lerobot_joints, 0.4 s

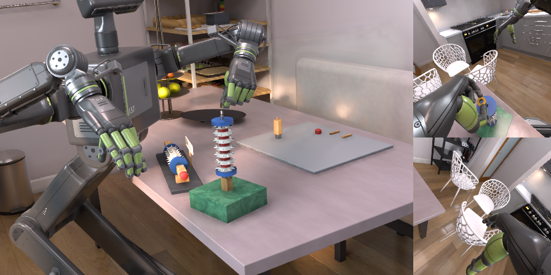R joints 92 111 -63 130 -95 84 -141, 299 -463 267, 0 0 -100, 94 -35 -1, 96, tips 15 -12 123, 21 106 124, 4 106 125, -13 107 122, -28 104 102. L joints 102 24 -85 97 119 -58 14, 387 -79 276, -39 -18 -90, -43 90 1, 8, tips 17 -30 107, 18 -62 108, 7 -44 68, -10 -41 60, -21 -41 55. Torso joints 331. Base. Camera 816 -1284 604, -35 89 -30, 93 35 -8
{"right_j1.pos": 92.0, "right_j2.pos": 111.4, "right_j3.pos": -62.5, "right_j4.pos": 129.5, "right_j5.pos": -94.7, "right_j6.pos": 84.2, "right_j7.pos": -141.5, "right_grip.pos": 100, "right_thumb_x.pos": 15.0, "right_thumb_y.pos": -12.0, "right_thumb_z.pos": 123.1, "right_index_x.pos": 21.1, "right_index_y.pos": 105.6, "right_index_z.pos": 124.2, "right_middle_x.pos": 4.0, "right_middle_y.pos": 106.3, "right_middle_z.pos": 125.3, "right_ring_x.pos": -12.5, "right_ring_y.pos": 106.7, "right_ring_z.pos": 121.6, "right_little_x.pos": -28.1, "right_little_y.pos": 104.4, "right_little_z.pos": 102.2, "left_j1.pos": 101.8, "left_j2.pos": 24.2, "left_j3.pos": -85.2, "left_j4.pos": 96.7, "left_j5.pos": 118.7, "left_j6.pos": -57.6, "left_j7.pos": 14.0, "left_grip.pos": 8, "left_thumb_x.pos": 17.2, "left_thumb_y.pos": -30.5, "left_thumb_z.pos": 106.6, "left_index_x.pos": 17.8, "left_index_y.pos": -61.9, "left_index_z.pos": 108.3, "left_middle_x.pos": 6.6, "left_middle_y.pos": -44.1, "left_middle_z.pos": 67.9, "left_ring_x.pos": -10.1, "left_ring_y.pos": -41.4, "left_ring_z.pos": 60.5, "left_little_x.pos": -21.1, "left_little_y.pos": -40.5, "left_little_z.pos": 54.7, "t1.pos": 331.2, "forward.pos": 0.0, "left.pos": 0.0, "turn_left.pos": 0.0}

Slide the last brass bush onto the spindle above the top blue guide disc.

{"right_j1.pos": 92.0, "right_j2.pos": 111.4, "right_j3.pos": -62.5, "right_j4.pos": 129.6, "right_j5.pos": -94.7, "right_j6.pos": 84.2, "right_j7.pos": -141.5, "right_grip.pos": 100, "right_thumb_x.pos": 14.9, "right_thumb_y.pos": -12.0, "right_thumb_z.pos": 123.1, "right_index_x.pos": 21.1, "right_index_y.pos": 105.6, "right_index_z.pos": 124.2, "right_middle_x.pos": 3.9, "right_middle_y.pos": 106.3, "right_middle_z.pos": 125.3, "right_ring_x.pos": -12.6, "right_ring_y.pos": 106.7, "right_ring_z.pos": 121.6, "right_little_x.pos": -28.2, "right_little_y.pos": 104.3, "right_little_z.pos": 102.2, "left_j1.pos": 100.8, "left_j2.pos": 24.1, "left_j3.pos": -86.1, "left_j4.pos": 98.7, "left_j5.pos": 116.9, "left_j6.pos": -55.5, "left_j7.pos": 15.5, "left_grip.pos": 4, "left_thumb_x.pos": 17.3, "left_thumb_y.pos": -32.2, "left_thumb_z.pos": 105.5, "left_index_x.pos": 18.3, "left_index_y.pos": -57.9, "left_index_z.pos": 106.4, "left_middle_x.pos": 6.6, "left_middle_y.pos": -43.9, "left_middle_z.pos": 67.3, "left_ring_x.pos": -10.2, "left_ring_y.pos": -41.3, "left_ring_z.pos": 60.5, "left_little_x.pos": -20.9, "left_little_y.pos": -40.4, "left_little_z.pos": 54.1, "t1.pos": 331.2, "forward.pos": 0.0, "left.pos": 0.0, "turn_left.pos": 0.0}
